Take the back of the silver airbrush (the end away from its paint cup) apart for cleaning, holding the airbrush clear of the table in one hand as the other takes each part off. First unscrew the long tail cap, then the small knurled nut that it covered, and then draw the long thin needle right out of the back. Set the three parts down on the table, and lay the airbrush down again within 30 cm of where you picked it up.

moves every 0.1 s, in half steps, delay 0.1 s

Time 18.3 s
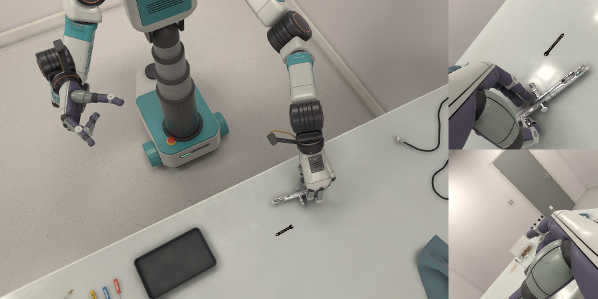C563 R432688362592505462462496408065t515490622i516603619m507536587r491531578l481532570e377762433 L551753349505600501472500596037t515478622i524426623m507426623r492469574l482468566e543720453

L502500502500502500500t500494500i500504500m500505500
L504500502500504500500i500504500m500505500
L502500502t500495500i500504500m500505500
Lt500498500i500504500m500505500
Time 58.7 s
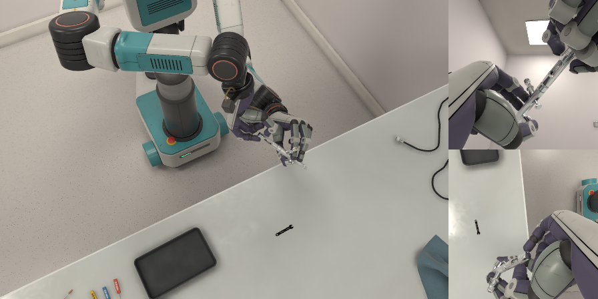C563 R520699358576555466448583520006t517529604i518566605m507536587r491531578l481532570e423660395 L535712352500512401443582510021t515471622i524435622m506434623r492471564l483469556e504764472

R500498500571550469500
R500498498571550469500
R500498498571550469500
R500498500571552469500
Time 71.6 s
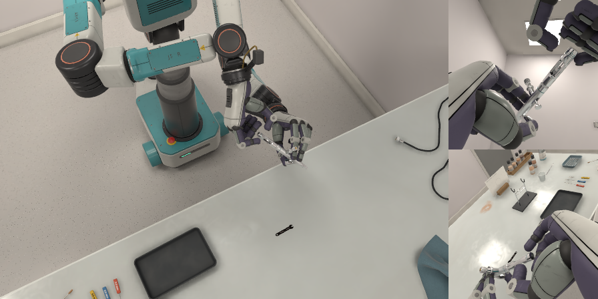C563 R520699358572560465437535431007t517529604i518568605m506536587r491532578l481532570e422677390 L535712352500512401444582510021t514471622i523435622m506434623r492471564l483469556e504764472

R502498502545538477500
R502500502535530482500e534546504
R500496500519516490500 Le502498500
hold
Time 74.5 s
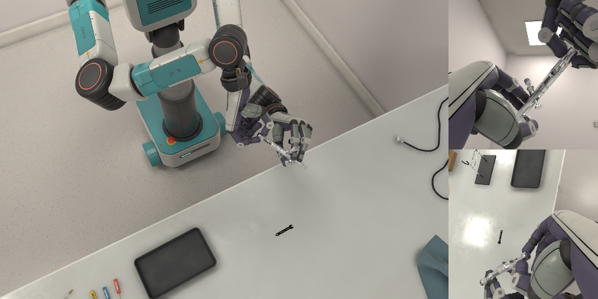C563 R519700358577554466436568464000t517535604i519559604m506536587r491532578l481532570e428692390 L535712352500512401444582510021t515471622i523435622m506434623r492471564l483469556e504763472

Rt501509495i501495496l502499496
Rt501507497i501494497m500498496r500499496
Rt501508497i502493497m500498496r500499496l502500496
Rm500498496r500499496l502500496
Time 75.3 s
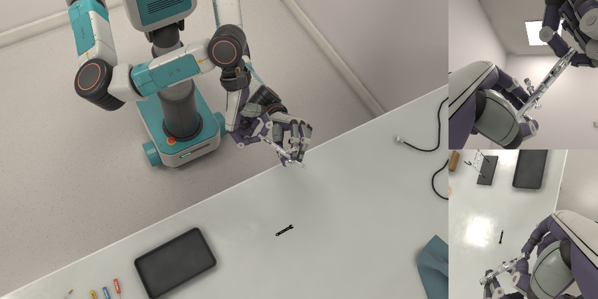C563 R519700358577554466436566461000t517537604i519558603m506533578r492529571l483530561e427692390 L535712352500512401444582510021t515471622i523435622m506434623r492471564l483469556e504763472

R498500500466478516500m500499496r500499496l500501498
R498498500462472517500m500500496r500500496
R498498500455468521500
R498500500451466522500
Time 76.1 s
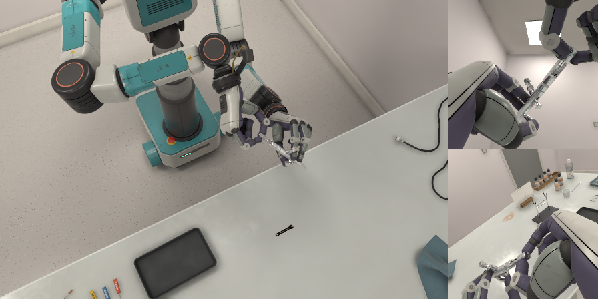C563 R519700357577554466461497408000t518537604i519558603m507533570r492529565l483531556e411690387 L535712352500512401444582510021t515471622i523435622m506434623r492471564l483469556e505764472

R498498500438456526500
R500498500438458526500e449490502
R500498498438458526500
R498496500438456526500
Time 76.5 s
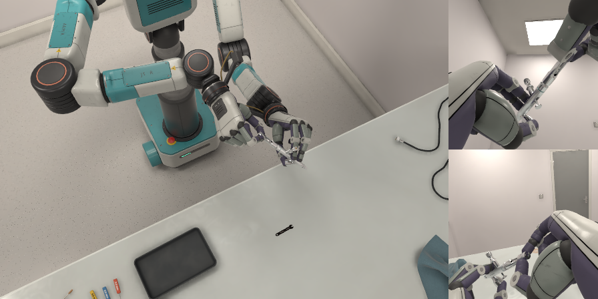C563 R519700357577554465493454412000t518537604i519558603m507533570r492529564l483531556e402688387 L535712352500512401444582510021t515471622i523435622m506434623r492471564l483469556e504763472

R498498500440456529500
R500496498438458526500e461490505
R502494500438456526500
R502494500440456527500
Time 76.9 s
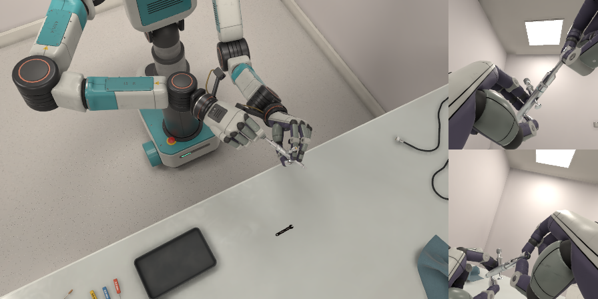C563 R519700357577554465531421447000t518537604i519558603m507533570r492529564l483531556e392687388 L535712352500512401444582510021t515471622i523435622m506434623r492471564l483469556e504763472

R500496500440456527500
R502496502438456526500
R502496502438456526500
R500498500440458529500
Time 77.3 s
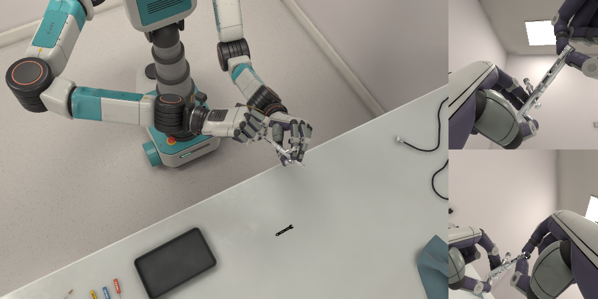C563 R519699357577554465558418502000t518537604i519558603m507533570r492529564l483531556e389691389 L535712352500512401444582510021t515471622i523435622m506434623r492471564l483469556e504763472

R498500500440458529500
R501498504438456526500
R501498504438454526500
R501498504438456528500
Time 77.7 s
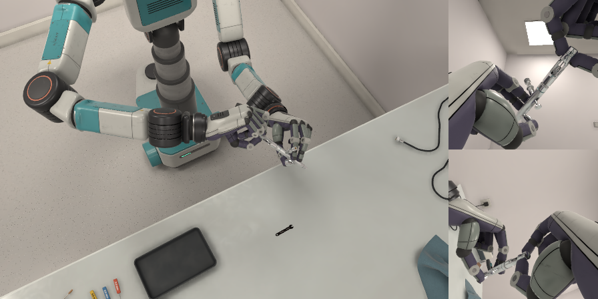C563 R519699357577553465563446556000t518537604i519558603m507533570r492529564l483531556e395702388 L535712352500512401444582510021t515471622i523435622m506434623r492471564l483469556e504763472

R501498506438456528500
R501500506438456530500
R501500504438456530500
R499500504440458529500
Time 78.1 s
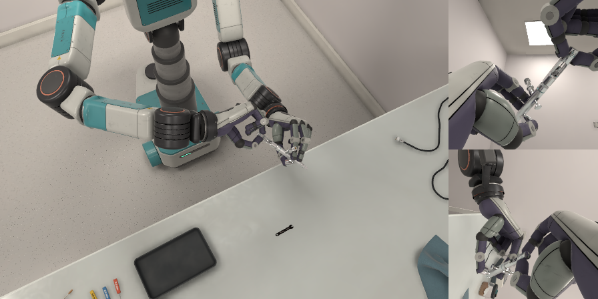C563 R520699357577553465544494590000t518537604i519558603m507533570r492529564l483531556e406694387 L535712352500512401444582510021t514471622i523435622m506434623r492471564l483469556e504763472

R499500504440458529500
R499500504438458528500
R499500504438458528500
R499500504438458528500
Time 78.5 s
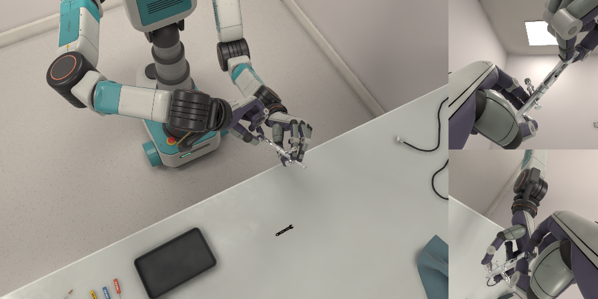C563 R520699358577553465509545589000t518537604i519558603m507533570r492529564l483531556e416683388 L535712352500512401444582510021t514471622i523435622m506434623r492471564l483469556e504763472

R500500502438456528500
R498500502440458531500
R498500502440458529500
R500500502438458528500
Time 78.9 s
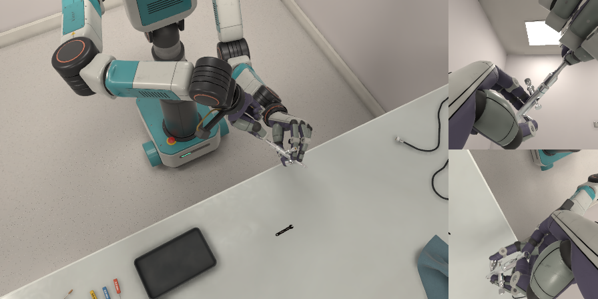C563 R519699358577554466470578555000t518537604i519558603m507533570r492529564l483531556e421674390 L535712352500512401444582510021t514471622i523435622m507434623r492471564l483469556e504763472

R498500502438458528500
R498500502438458528500
R498500502438458528500
R498500502440458529500e489472507
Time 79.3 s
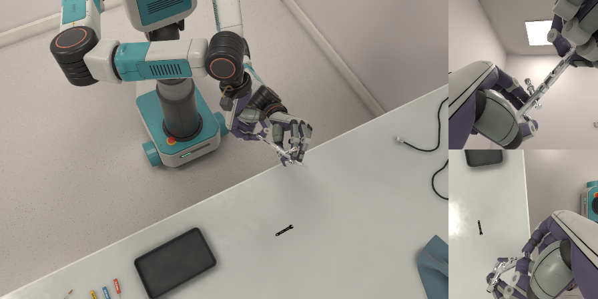C563 R519700358577554465443582500000t518537604i519558603m507533570r492529564l483531556e421668392 L535712352500512401444582510021t514471622i523435622m506434623r492471564l483469556e504763472

R498500500440458527500
R498500500444460525500
R498500500451466522500
R498500500459472519500
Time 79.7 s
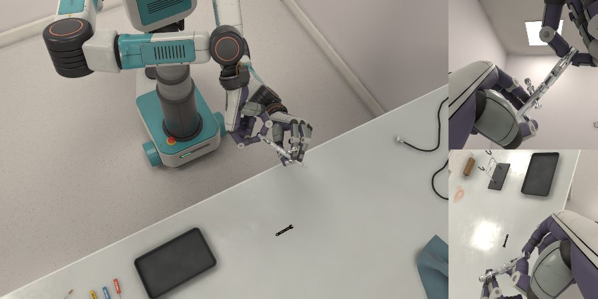C563 R519700358577554466437557447000t518537604i519558603m507533570r492529564l483531556e418663393 L535712352500512401444582510021t514471622i523435622m506434623r492471564l483469556e504763472

R500500502468478514500
R500500502483488508500
hold
R498498500
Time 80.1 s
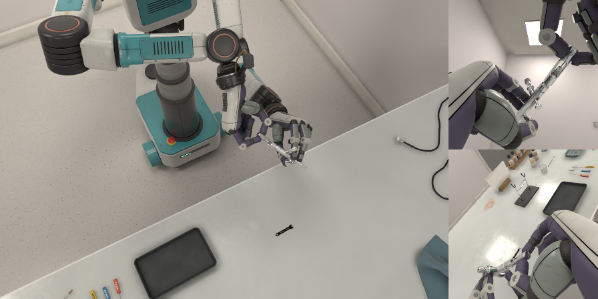C563 R519700358577554466443534425000t518537604i519558603m507533570r492529564l483531556e416662393 L535712352500512401444582510021t515471622i523435622m506434623r492471564l483469556e504763472

hold
hold
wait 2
R496496501t500507495
R494494503
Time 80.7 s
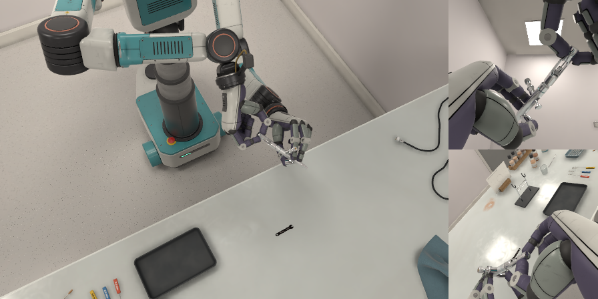C563 R519700358577554466443535426000t518537604i519558603m507533570r492529564l483531556e416662393 L535712352500512401444582510021t515471622i523435622m506434623r492471564l483469556e504763472

hold
R498498502
hold
Lt505476491m499511497
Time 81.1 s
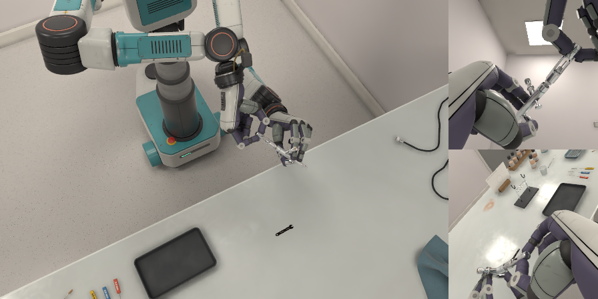C563 R518699358577554466443535426000t517537604i519558603m507533570r492529564l483531556e416661393 L535712352500512401444582510021t515471622i523435622m506434623r492471564l483469556e504763472

hold
R498498502
R494494503
R489490507
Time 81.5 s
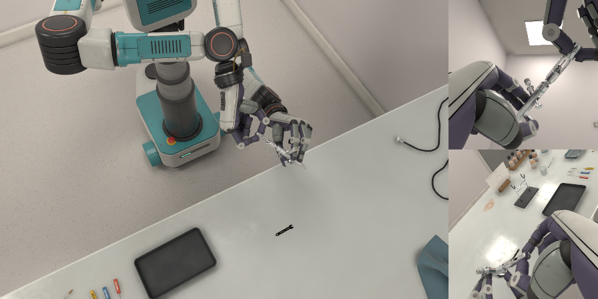C563 R518699358577554466443535426000t517537604i519558603m507533570r492529564l483531556e415661393 L535712352500512401444582510022t515471622i523435622m506434623r492471564l483469556e504763472

R483488510
R479484509
R474482511
R472480513
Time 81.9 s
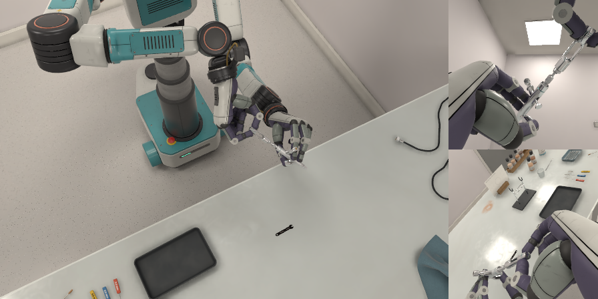C563 R514696360577554466443535426000t517537604i519558603m507533570r492529564l483531556e412660393 L535712352500512401444582510022t515471622i523435622m506434623r492471564l483469556e504763472

R474480513
R476482511
R479486509
R481488506502502498500
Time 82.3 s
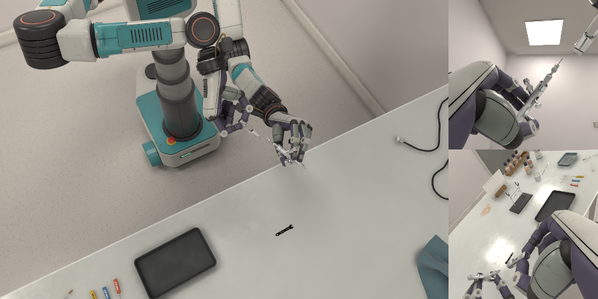C563 R508693362577554466443535426000t517537603i519558603m507533570r492529564l483531556e406658394 L535712352500512401444582510022t516471622i523435622m506434623r492471564l483469556e504763472

R478492499515512494500
R471496492530522490500e488496502
R466506484538530485500 Lt502476491
R467514478545536481500
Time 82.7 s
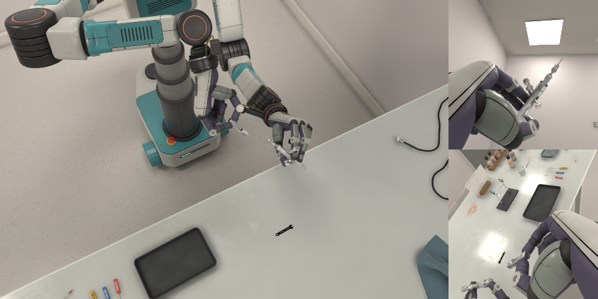C563 R502691361576555465437549439000t517537603i519558603m507533570r492529564l483531556e403657394 L535712352500512401444582510022t516471622i523435622m506434623r492471564l483469556e504763472

R471524472549544476500
R476530469554550473500
R482536467558554471500
R486540466559560467500
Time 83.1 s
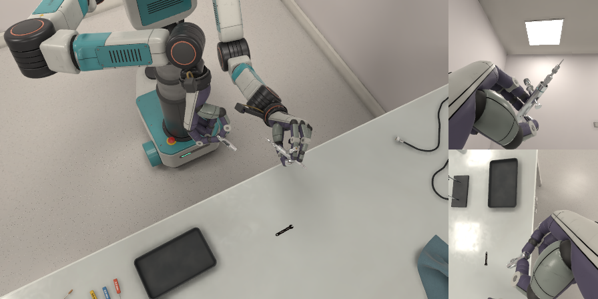C563 R496698355573555460436576488000t517537603i519558603m507533570r492529564l483531556e400663392 L535712352500512401444582510022t515471622i523435622m506434623r492471564l483469556e504763472

R490546465561564463500
R492548465561568461500
R494548465561572461500
R498548467561572461500
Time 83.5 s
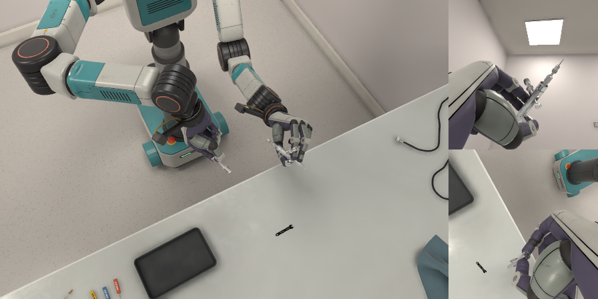C563 R494708346566557451470580552000t517537603i519558603m507533570r492529564l483531556e401673389 L535712352500512401444582510021t515471622i523435622m506434623r492471564l483469556e504763472

R502550468559572463500e493544493
R504552468555572467500
R506550469550570468500
R508550471548566472500
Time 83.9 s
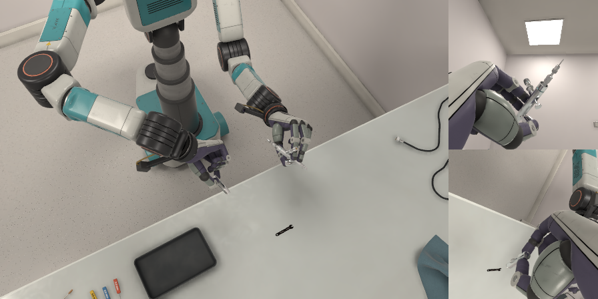C563 R494720339552564444529548583000t517537603i519558603m507533570r492529564l483531556e399683388 L535712352500512401444582510021t515471622i523435622m506434623r492471564l483469556e504763472

R509548473543562475500
R511548475537556478500
R511546475532550484500
R513544477528544489500
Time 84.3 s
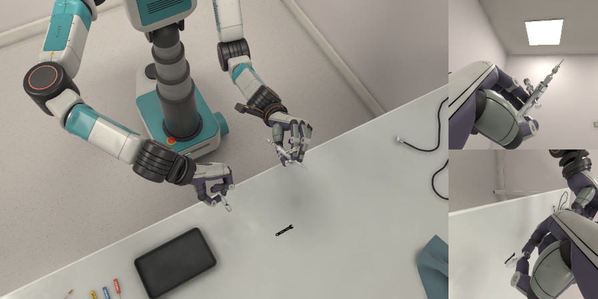C563 R496731332539574446571514569000t517537603i519558603m507533570r492529564l483531556e398692387 L535712352500512401444582510021t515471622i523435622m506434623r492471564l483469556e504763472

R514542484521536495500
R514538486516528498500
R514536488514522500500
R513534492510516501500
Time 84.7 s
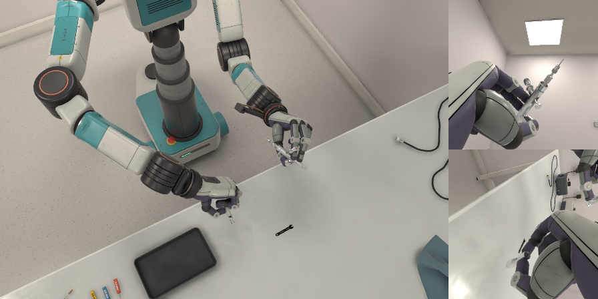C563 R499741328528582450587501550000t517537603i519558603m507533570r492529564l483531556e402696387 L535712352500512401444582510021t515471622i523435622m506434623r492471564l483469556e504763472

R507536495504508501500
R500538498 Lt502476491m500511496
R498538502500500500500
R500532502
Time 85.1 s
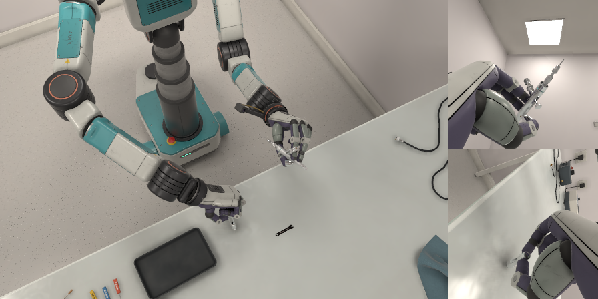C563 R500750327524584451589500545000t517537603i519558603m507533570r492529564l483531556e406700388 L535712352500512401444582510021t515471622i523435622m506434623r492471564l483469556e504763472

R502528502
R500524500
R500518500t500508495i501493497
R500512502
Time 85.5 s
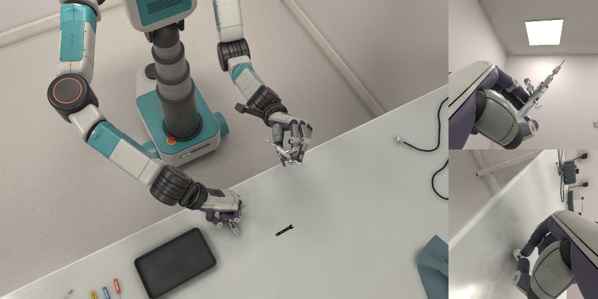C563 R500756327525584451589500545000t517539602i519556602m507533570r492529564l483531556e407703388 L535712352500512401444582510021t515471622i523435622m507434623r492471564l483469556e504763472

R500512502
Rt502504500i501494497
Rt503500503i501496498m500500502r500501499l500500502
Rm500500504r500501501l500500504
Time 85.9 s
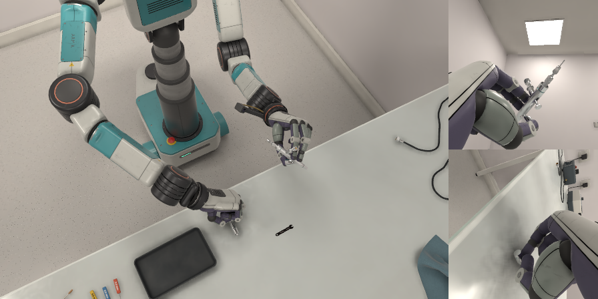C563 R501756327525584451589499545000t515543598i519555603m507533570r492529564l483531556e407704388 L535712352500512401444582510021t515471622i523435622m507434623r492471564l483469556e504763472

R496508499m500500503r499501502l501500503
R496504499t502495506i500501500m500501503r499500503l501500504
R496500499t501490505i498508501m500500507r500500506l500501508
R496500499t500485505i498512502m500502511r500500507l500501506
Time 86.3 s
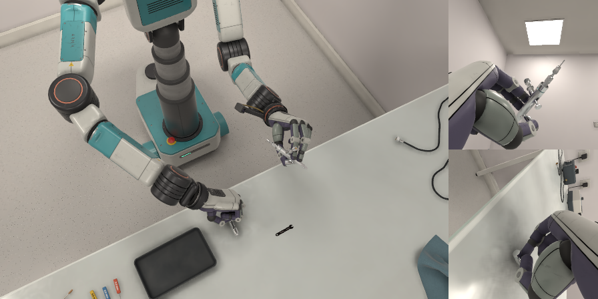C563 R500756327525584451589500545000t516542600i520556603m507533574r492529568l483531560e407704388 L535712352500512401444582510021t515471622i523435622m507434623r492471564l483469556e504763472

Rt500488502i498511502m500501506r500500506
Rt501490502m500501503r499501503l500500505
Rt501496501m500501503r499502504l499501506
Rr500501502l500500504
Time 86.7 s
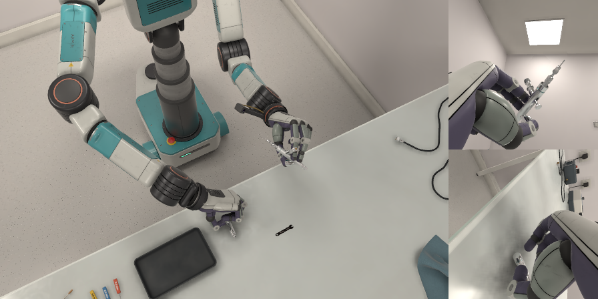C563 R500756327524584451589500545009t517527604i517568605m507534583r491530576l483531567e407704388 L535712352500512401444582510021t515471622i523435622m507434623r492471564l483469556e504763472

Rm499501503r500501501l500501502
Rm499501502l500501501
Rm500501502
R500496502t500502500i500498500m500501501
R500488500t500503500
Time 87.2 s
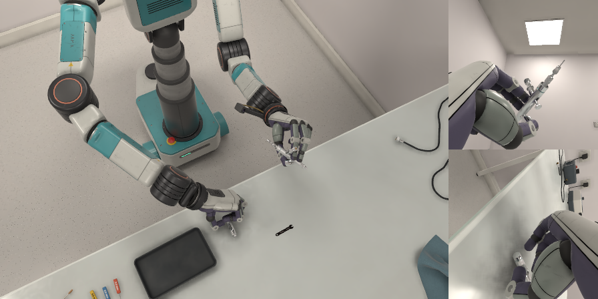C563 R500756327525584451589500545010t517527604i517569605m506536587r491532578l482532570e407704388 L535712352500512401444582510021t515471622i523435622m507434623r492471564l483469556e504763472

R500476500t500503499i500497499m500500499r500499499
R498470504501500492500t500500499i500499500m500501500r500500499
R495470507502500484500t500501500
R493468507503502478500t500501499i500497499m500500499r500500499l501500500
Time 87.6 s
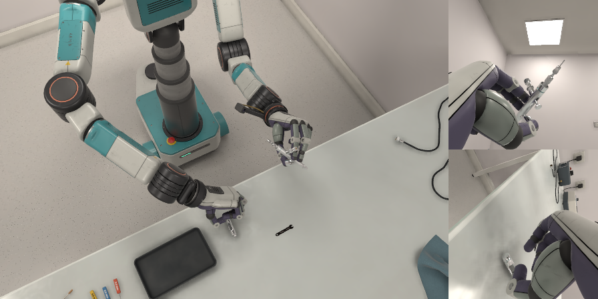C563 R500751328528583452589496545007t517529604i518567605m506536586r491531578l482532570e405702388 L535712352500512401444582510021t515471622i523435622m507434623r492471564l483469556e504763472

R493464507505502474500t500500501i500499500m500500501r500499500l500500501
R493462511509504473500t501500500i500499500m500500501r500499500
R495460511514508471500t501503499i501496499m500499499r500499498l501500499
R494458513518510472500t500501500i500499500m500500501r500500499l501500500
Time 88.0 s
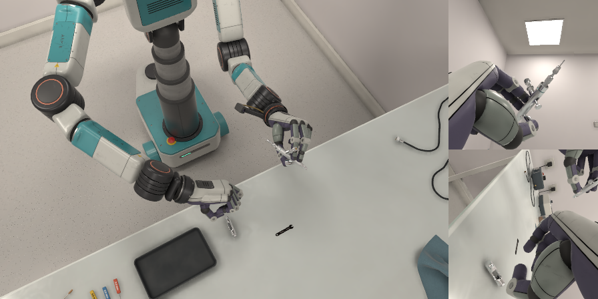C563 R499743330542579455588476541006t518530604i518565605m506536587r491531578l482532570e397705389 L535712352500512401444582510021t515471622i523435622m507434623r492471564l483469556e504763472

R496454516522514471500t500502499i500498499m500500499
R496452518526518467500t500500501i500501501m500501501
R496452520531522466500
R495452522537526466500 Li500509498m499512495
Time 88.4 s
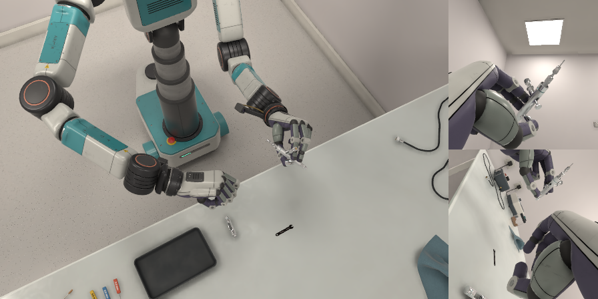C563 R499733333556575463583450523003t518532604i518564605m506536586r491531578l482532570e388708390 L535712352500512401444582510021t515471622i523435622m507434623r492471564l483469556e504763472

R497452524543530465500
R501450524547534466500
R503450527551536466500
R502450529553538466500e480404497
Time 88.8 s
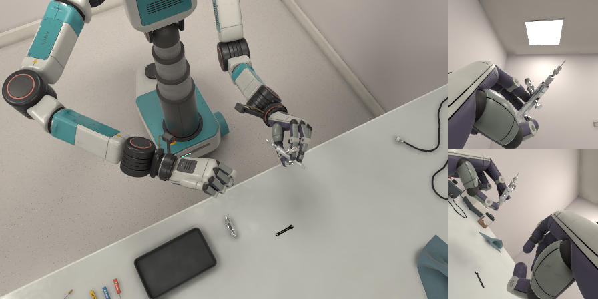C563 R499720340568569474565427477004t518532604i518564605m506537587r491531578l482532570e378699392 L535712352500512401444582510021t515471622i525435623m506434623r492471564l483469556e504763472

R501454526552540468500e490404501
R501458526558544471500e500418502
R504456529564550470500e512432500
R506458531568554470500e524440501
